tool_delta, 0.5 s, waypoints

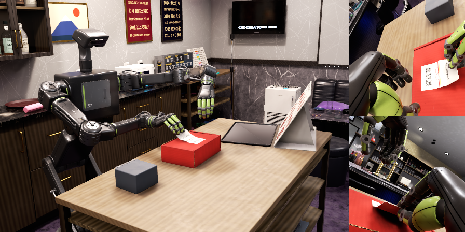R 20 479 1598, 70 56 -45, 37 -82 -44, 0, tips 15 38 124, 21 50 125, 4 53 124, -12 47 121, -27 49 109. L 119 411 1623, -1 99 -13, 20 13 97, 36, tips 15 -21 124, 21 -72 125, 4 -72 125, -13 -73 122, -27 -75 109. Base. Camera 592, -1 25 97, 100 3 0

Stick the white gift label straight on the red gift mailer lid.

R500500500t501504499i500497499m500499500r499500500l500500500 L504440565486501519501t500500500i500501500m500500500l500500500
